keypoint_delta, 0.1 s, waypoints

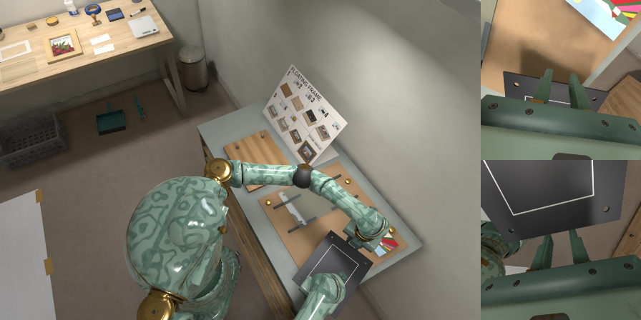R 214 1086 143, -3 100 -1, 73 1 -69, 28. L 390 1079 333, 2 100 3, 73 0 -68, 28. Base. Camera 1201, -2 84 55, 100 2 0

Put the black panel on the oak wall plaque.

R501498504504500504504499503 L496499495492501497499501492 B500499506
